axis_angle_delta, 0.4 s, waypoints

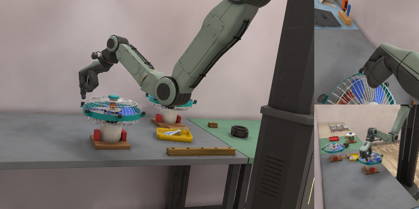R 746 2 190, 0 11 -99, 100 -1 0, 0, tips 27 53 96, 23 61 150, 7 52 90, -14 48 80. Base. Camera -369 885 466, 62 -76 -20, -75 -65 12

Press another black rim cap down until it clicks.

position: -0.1 -5.9 3.2; rotation: 0.00 -0.01 -1.00 7.1; thumb: 0.0 0.0 0.0; index: 0.1 -0.4 -0.1; middle: 0.0 0.0 0.0; ring: 0.0 0.0 0.0
base: 0.0 0.0 0.0
